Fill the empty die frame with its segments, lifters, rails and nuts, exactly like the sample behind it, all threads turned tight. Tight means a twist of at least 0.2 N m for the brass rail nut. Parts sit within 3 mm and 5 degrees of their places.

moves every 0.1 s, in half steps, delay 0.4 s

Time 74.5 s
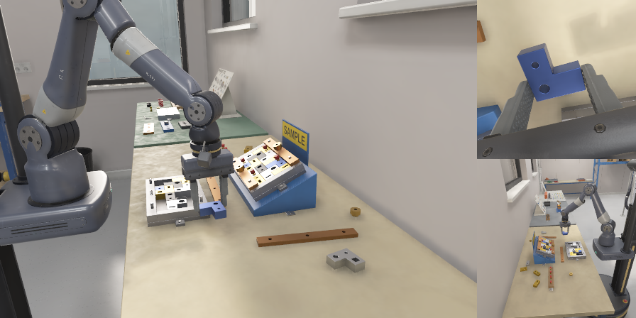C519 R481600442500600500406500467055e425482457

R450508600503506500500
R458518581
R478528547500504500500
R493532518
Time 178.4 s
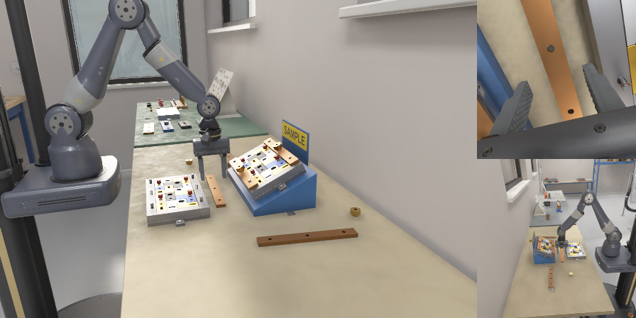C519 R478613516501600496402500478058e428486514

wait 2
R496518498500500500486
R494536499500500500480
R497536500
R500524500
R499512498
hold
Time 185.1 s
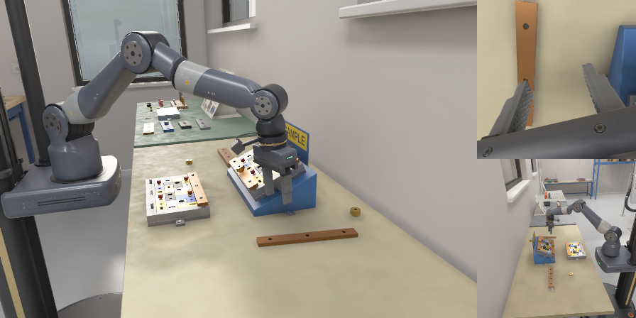C519 R526599442509600501453503588058e447516476

R501512502500508500500
hold
hold
hold
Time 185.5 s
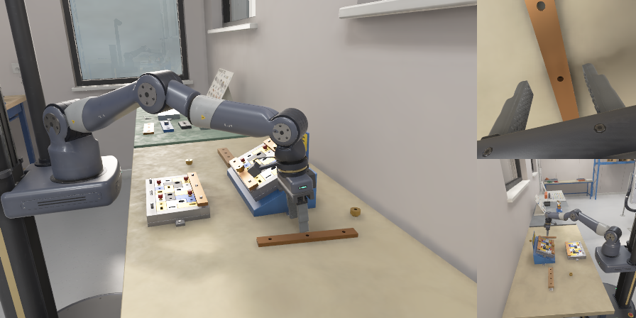C519 R535611434512599502483500599058e453536470

hold
hold
R497496502
hold
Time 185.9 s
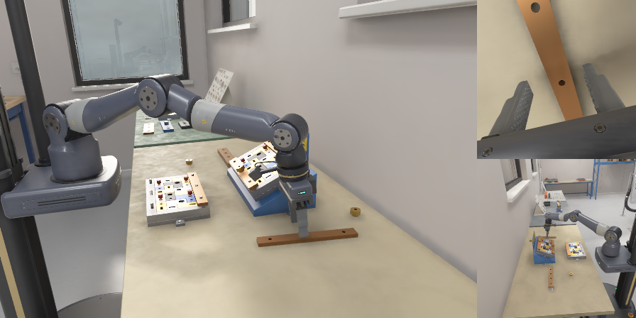C519 R535613434512599501487500599058e454538470

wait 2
R498518501502500499486
R498536504502500499480
R497536502
R498522501
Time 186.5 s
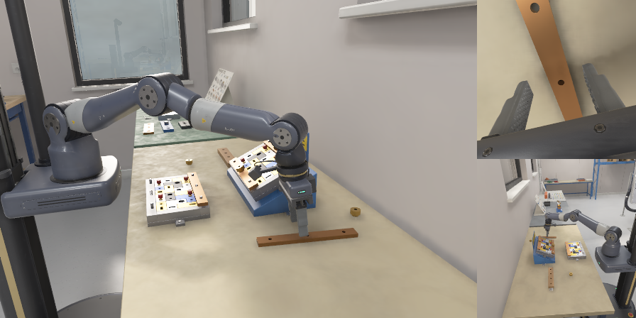C519 R535612434512599501487500599058e454537470

R497512500
hold
hold
R498496501499500498462
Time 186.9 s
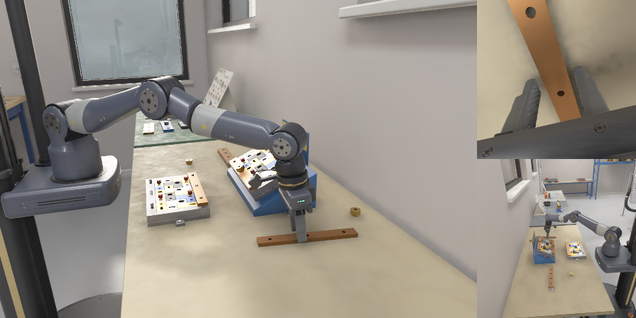C519 R535618435512599502487499599038e454539470

hold
hold
hold
hold
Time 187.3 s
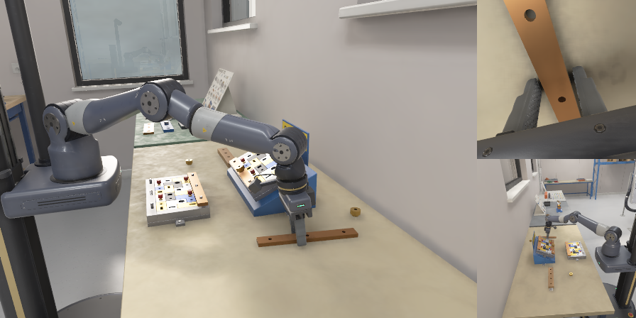C519 R535620434512599502487499599038e454540470

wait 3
R496474501498492501500
R487446500498484501500
R459420496498474501500
R423414490498468501500
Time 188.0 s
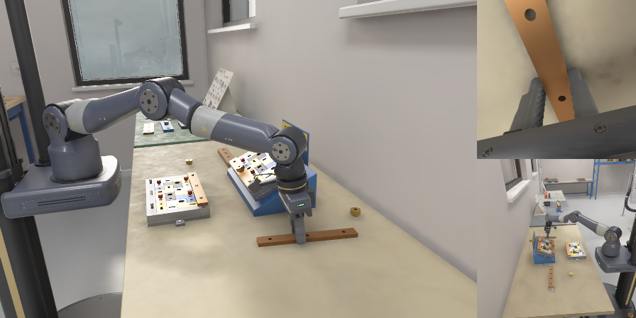C519 R535620434513599502487500599028e454539470

R394432489498462501500
R376458488498458501500
R366480488498456501500
R367488489500454503500
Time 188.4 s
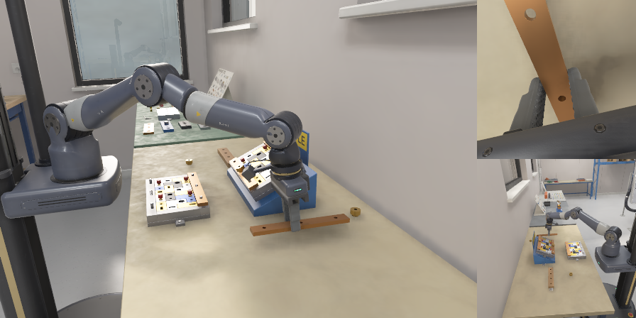C519 R529609434510599503472500596028e452531470

R367492502500452503500
R368494517500452503500
R373496537498454501500
R381496554501452502500
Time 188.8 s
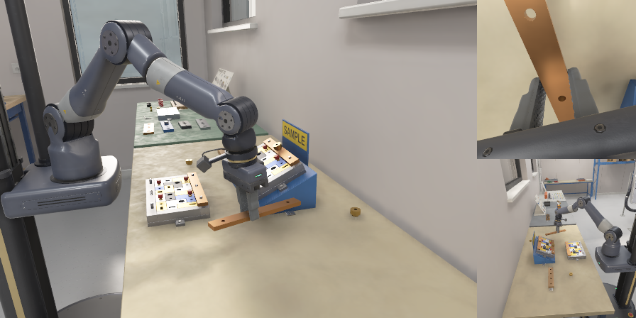C519 R502602431508600504443501582028e437506470

R391496574501452502500
R402496586501452502500
R411496599503452500500
R422496606503454500500
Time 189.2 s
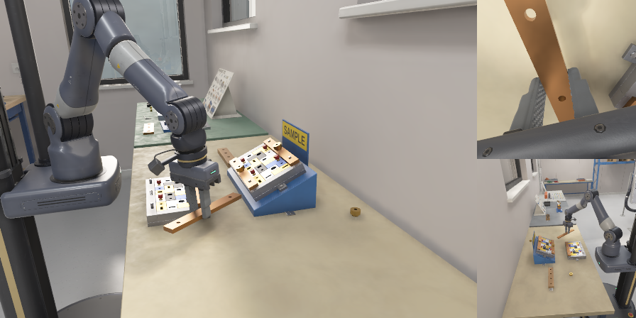C519 R474602436505600506417501556028e422491472

R428496611503456500500
R433498610506456501500
R442502596506458501500
R453508578504462499500
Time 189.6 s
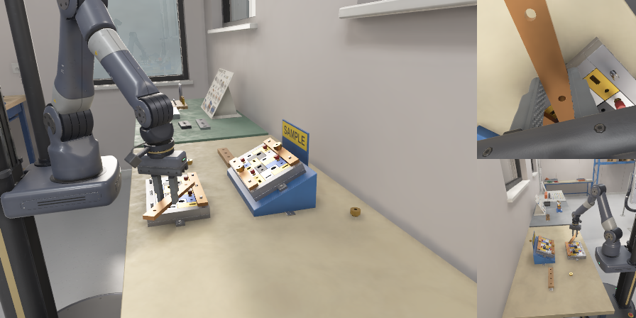C519 R453602455502600508402500522028e410480482

R471516552504468499500
R485520526503476500500
R494512509503488500500
hold
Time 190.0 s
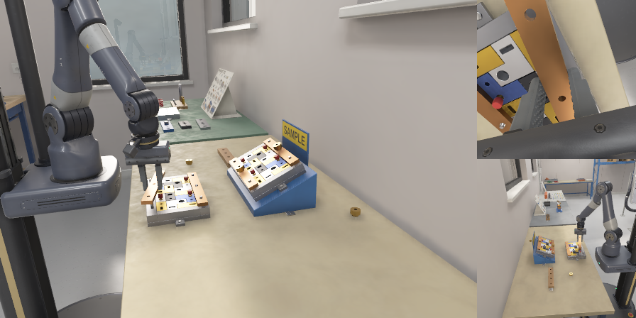C519 R439603477499599510401500489028e401474494

hold
hold
hold
R500498500
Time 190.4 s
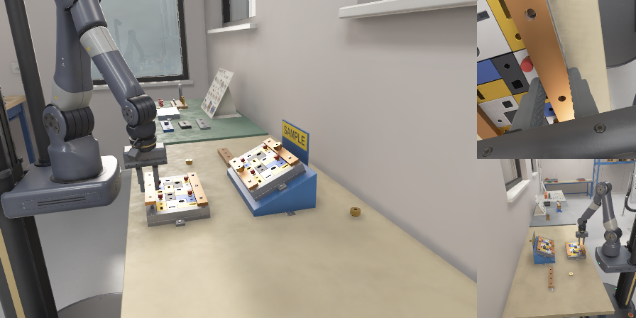C519 R436606482498599511403501475028e402474495

R502500499
hold
R502496499
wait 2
R500500503501498502500
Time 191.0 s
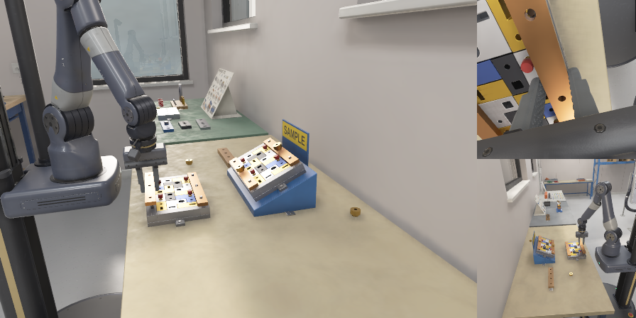C519 R436606482498599511403501475028e403474495

R500506503
R500508503
R498508501
R498504501
hold
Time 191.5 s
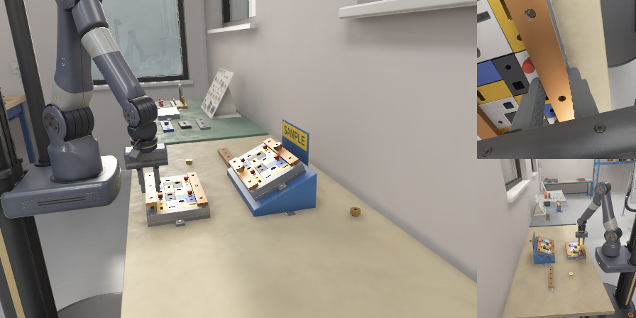C519 R437607482497599512403500474028e403474494

hold
R500506500
R500514500
R500512500
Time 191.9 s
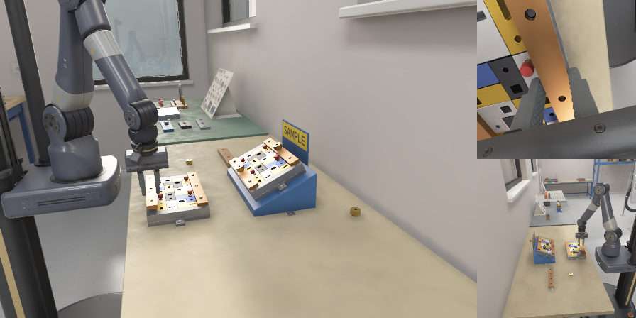C519 R437609483497599512403500474028e405475493

R500506500
hold
hold
R500504500499500498510
R500504500499500498505
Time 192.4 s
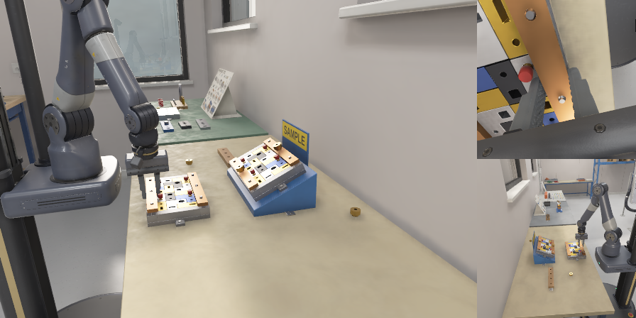C519 R437611483496599512403500474028e408476492

hold
hold
hold
hold
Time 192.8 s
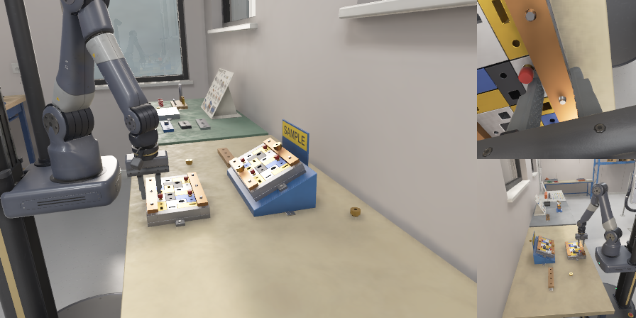C519 R437612483497599512403500474036e408476492

R498478504500492500523
R502456516499482498500
R509456556499466496500
R515472596498450494500
R520486617498440494500
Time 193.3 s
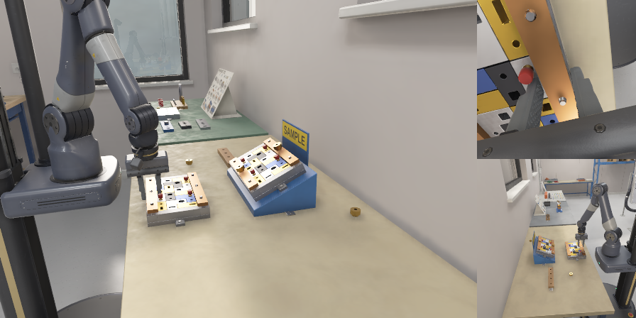C519 R437612483497599512404500473033e408476492

R521496624500436493500
R520500627500432493500
R519500626500430493500
R521498629500426493500
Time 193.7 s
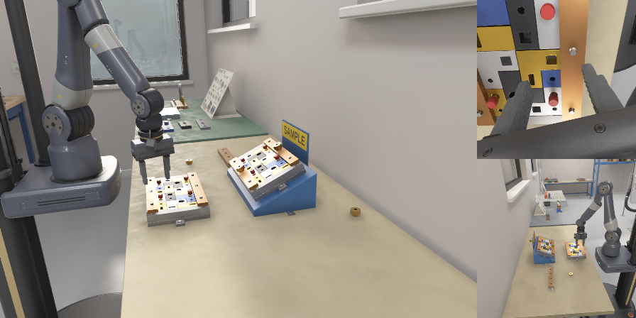C519 R439604497497600509416503446056e400472501

R520498627500426493500
R520500627501426494500
R520502627499426496500
R519504623498428497500
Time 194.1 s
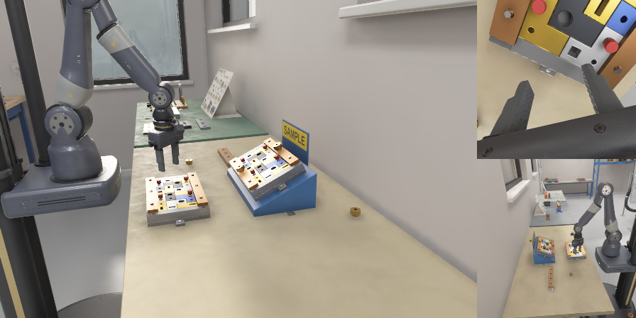C519 R443604524498600506454504411056e401472513

R518506621498428497500
R516514605499432498500
R514522582499436498500
R509528553500438497500
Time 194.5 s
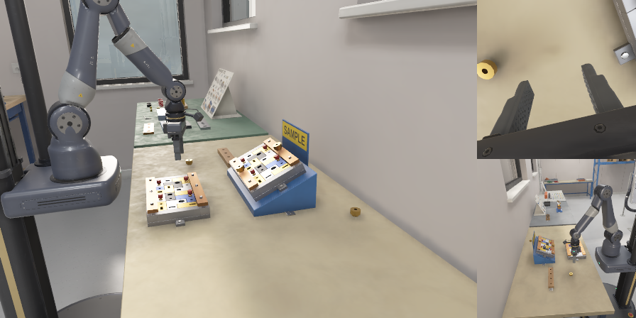C519 R447604552499600503508503400056e405475525

R505528526499446498500
R503518508499468498500
hold
hold
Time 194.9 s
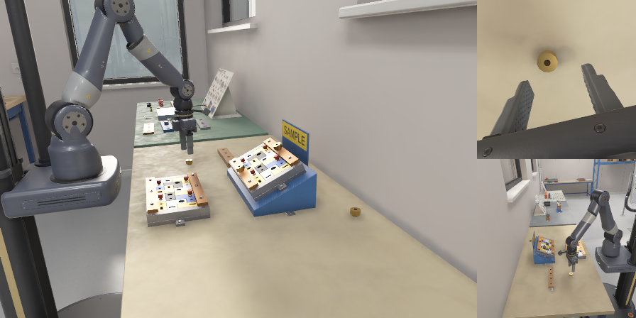C519 R451607572500600500555501417056e411481538

R499498498
hold
hold
hold
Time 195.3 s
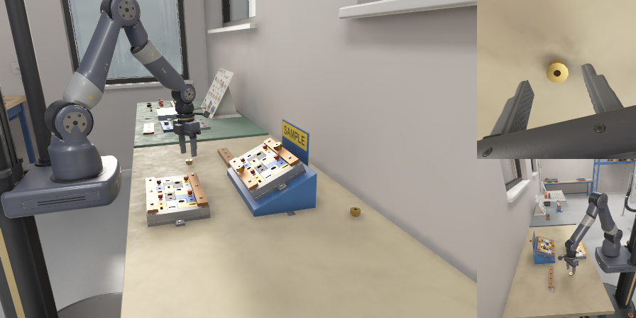C519 R451611574500600500571500429056e413483542

R498498497
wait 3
R500512497500514500486
R500528497500528500480
R500540497500522500500
R499538498
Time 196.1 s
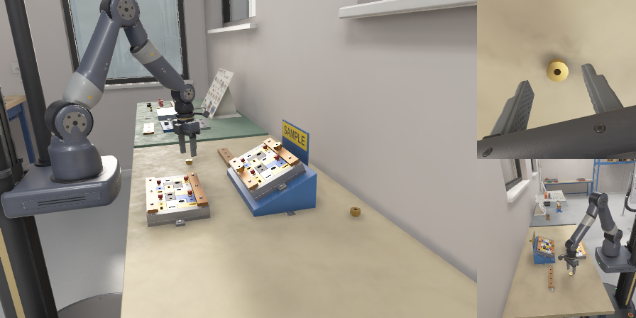C519 R451610574500600500570500429056e413483542

R499524498
R499508498
hold
R500498497503500500464
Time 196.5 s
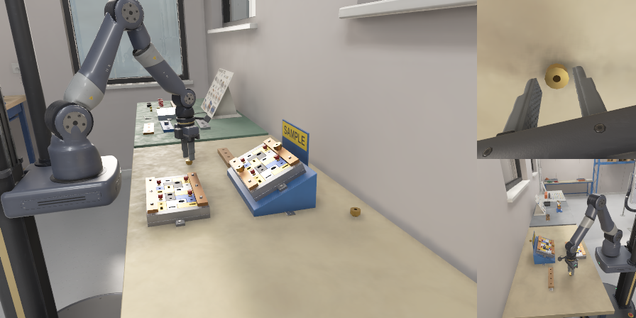C519 R451616574500600499560499420036e416486545

hold
R499498498500500500500
hold
hold
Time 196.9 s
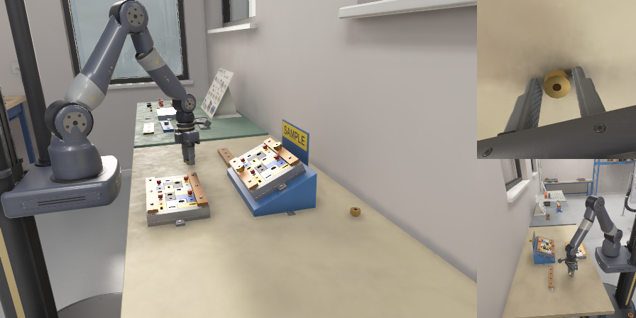C519 R451619574500600499560499420036e418488546

hold
R501472494500488500500
R501446484500472500500
R507430452500452500500
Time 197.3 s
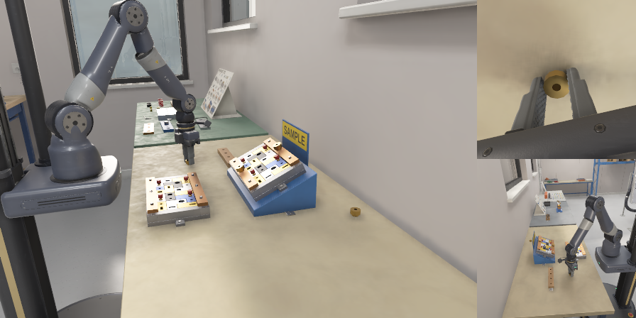C519 R451619574500600500560500420026e418488546

R515432416500436500500
R523448390499426498500
R525468376499420498500
R526484371499418498500
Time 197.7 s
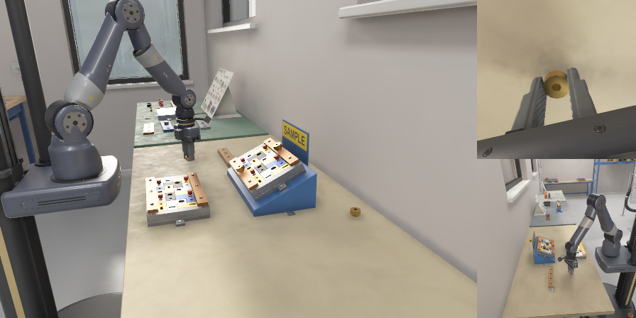C519 R451613573500600500568500427026e415484543

R526492368497414500500
R526496368496412498500
R526498371496414498500
R526500368499414498500
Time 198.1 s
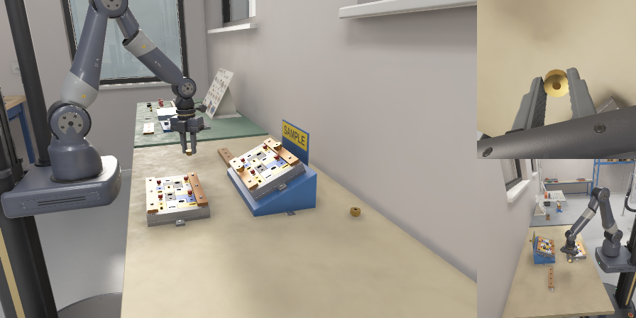C519 R456602552500600501596500472026e409477527

R526502371497416500500
R522506386497422500500
R519510406497426500500
R513520438499438498500
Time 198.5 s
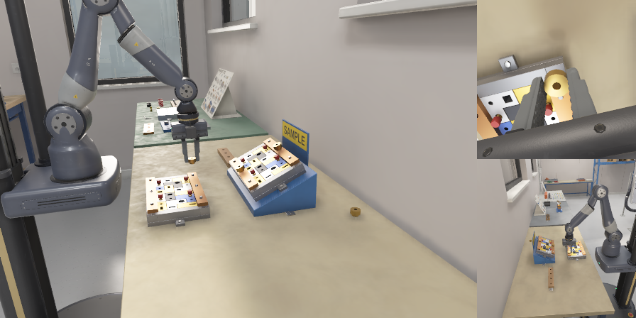C519 R461601524500600501594500535026e410476515

R508524464499454498500
R502518486499474498500
R500506497
hold
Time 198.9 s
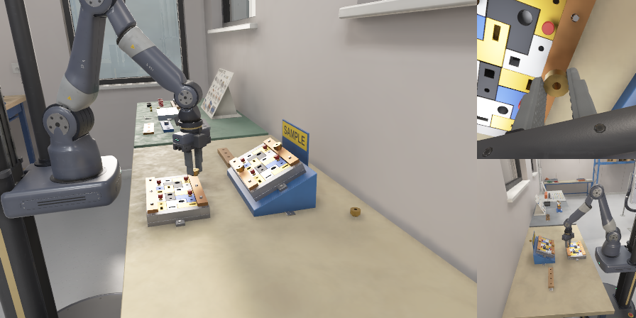C519 R466602500499600501558500582026e414477505

hold
hold
hold
hold
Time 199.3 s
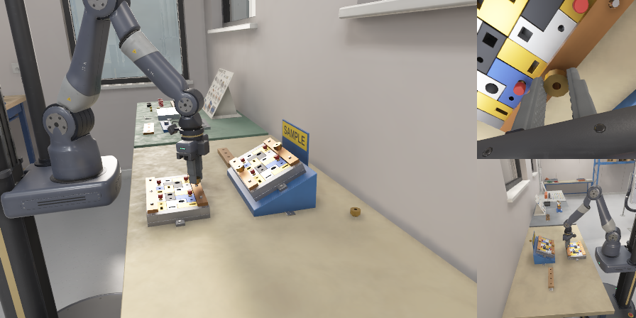C519 R467606496500600501538499592026e418479503

R498500501
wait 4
R497502500498500501500
R497506500
R498508501
R498506501
hold
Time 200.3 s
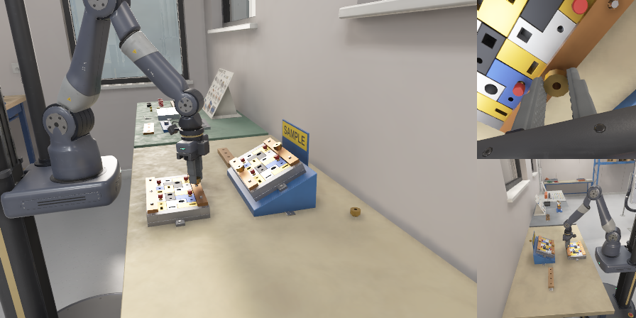C519 R467606496500600501538499592026e418479503

hold
R498506501500550500500
R498506501502598499500
R498506501502616499500
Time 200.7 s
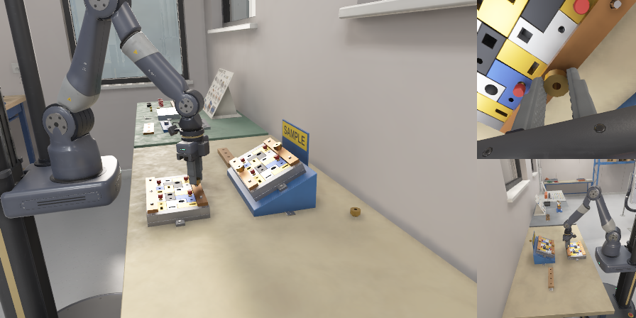C519 R467607496500600500538500592026e418480503

R498506501503620500500
R497506500503622500500
R497506500500620500500
R497506500500622500500
